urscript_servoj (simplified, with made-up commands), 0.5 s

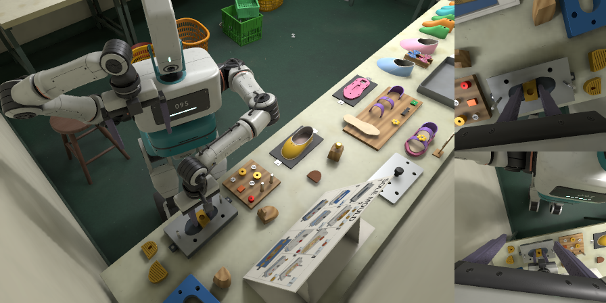R joints 149 36 -98 98 -37 109 -111, 299 -150 309, 0 0 -100, 0 100 0, 128. L joints 105 -3 -97 69 106 -88 -97, 469 -68 45, 0 0 -100, 23 -97 0, 44. Torso joints 205. Base. Camera 943 -150 954, -59 23 -77, 40 92 -4
right: servoj([2.6064, 0.6199, -1.7027, 1.7128, -0.6481, 1.9016, -1.9434])
right: rq_move(0)
left: servoj([1.8286, -0.0447, -1.6915, 1.1982, 1.8584, -1.5441, -1.6850])
left: rq_move(167)
set_torso([0.205])
set_base([0.000, 0.000, 0.0000])

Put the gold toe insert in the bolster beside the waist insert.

right: servoj([2.5761, 0.6312, -1.7172, 1.7139, -0.6869, 1.8898, -1.9538])
right: rq_move(80)
left: servoj([1.8929, 0.0106, -1.6283, 1.2322, 1.8927, -1.6268, -1.6871])
